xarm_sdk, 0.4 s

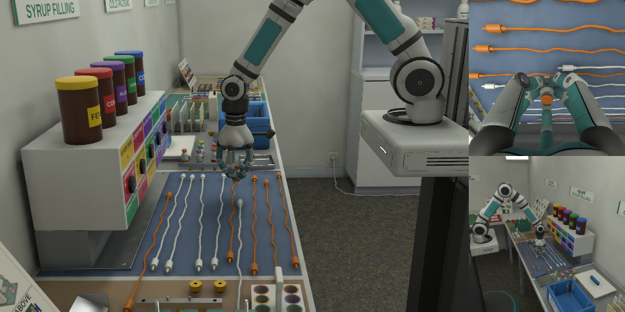R 519 -85 880, 0 1 -100, 81 59 0, 18, tips 0 -16 147, 16 -5 146, 10 14 147, -10 14 147, -16 -5 146. Base. Camera 496 1192 1375, 2 -94 -33, -100 -2 -2
arm.set_servo_cartesian([519.2, -85.3, 880.4, 179.7, -0.3, 125.9])
arm.set_gripper_position(98)
arm.move_thumb(0.0, -16.4, 146.6)
arm.move_index(16.1, -5.2, 146.4)
arm.move_middle(10.2, 13.9, 146.6)
arm.move_ring(-10.5, 14.2, 146.6)
arm.move_little(-15.9, -5.3, 146.4)
base.move(0.0, 0.0, 0.0)

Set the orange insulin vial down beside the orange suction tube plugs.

arm.set_servo_cartesian([482.2, -158.9, 879.9, 180.0, 0.0, 125.9])
arm.set_gripper_position(20)
arm.move_thumb(0.0, -10.3, 143.5)
arm.move_index(7.1, -2.5, 141.6)
arm.move_middle(4.7, 6.5, 141.8)
arm.move_ring(-5.1, 7.0, 141.9)
arm.move_little(-6.7, -2.5, 141.6)
base.move(0.0, 0.1, 0.0)
